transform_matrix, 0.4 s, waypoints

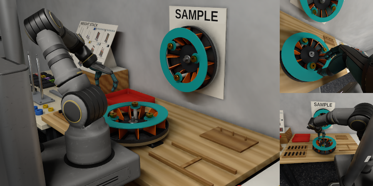R 329 304 1019, 1 0 -100, 74 -68 0, 42, tips 12 12 104, 18 67 106, 3 66 105. Base. Camera -383 -813 1430, 59 74 -31, 78 -63 -4
matrix: 0.677 0.736 0.007 0.329 0.736 -0.677 0.005 0.304 0.008 0.002 -1.000 1.019; gripper: 0.042; thumb: 0.012 0.012 0.104; index: 0.018 0.067 0.106; middle: 0.003 0.066 0.105
base: 0.000 0.000 0.000

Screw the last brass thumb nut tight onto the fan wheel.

matrix: 0.678 0.735 0.003 0.304 0.735 -0.678 -0.002 0.301 0.001 0.003 -1.000 1.024; thumb: 0.013 0.012 0.104; index: 0.017 0.066 0.106; middle: 0.003 0.067 0.105
